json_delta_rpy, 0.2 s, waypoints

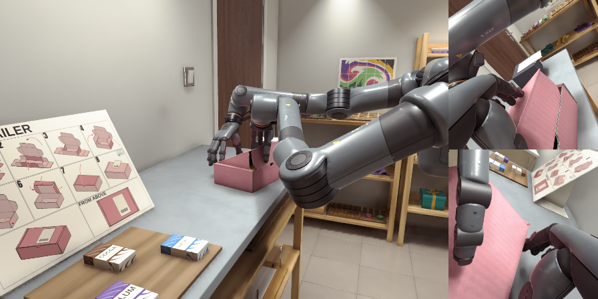R 693 -102 916, -14 7 -99, 27 96 3, 96, tips 17 -13 122, 28 99 125, 6 107 125, -18 107 121. L 559 -95 969, 11 -24 -96, -40 87 -27, 96, tips 17 9 122, 29 -108 122, 6 -107 125, -18 -107 121. Base. Camera 173 938 1240, 45 -86 -24, -89 -46 -1

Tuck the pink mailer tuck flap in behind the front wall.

{"right": {"position": {"x": 0.1, "y": 0.1, "z": -0.4}, "rotation": {"roll": 0.0, "pitch": 0.0, "yaw": 0.2}, "thumb": {"thumb_x": 0.1, "thumb_y": 0.1, "thumb_z": 0.0}, "index": {"index_x": 0.0, "index_y": 2.0, "index_z": -0.9}, "middle": {"middle_x": 0.0, "middle_y": 0.1, "middle_z": -0.2}, "ring": {"ring_x": 0.1, "ring_y": -0.8, "ring_z": 0.0}}, "left": {"position": {"x": -0.3, "y": -3.4, "z": -5.4}, "rotation": {"roll": 4.1, "pitch": 2.0, "yaw": 0.6}, "thumb": {"thumb_x": -4.0, "thumb_y": -2.1, "thumb_z": 0.3}, "index": {"index_x": -0.1, "index_y": -2.2, "index_z": -1.7}, "middle": {"middle_x": 0.0, "middle_y": 0.0, "middle_z": -0.3}, "ring": {"ring_x": -0.4, "ring_y": 0.6, "ring_z": 0.0}}}
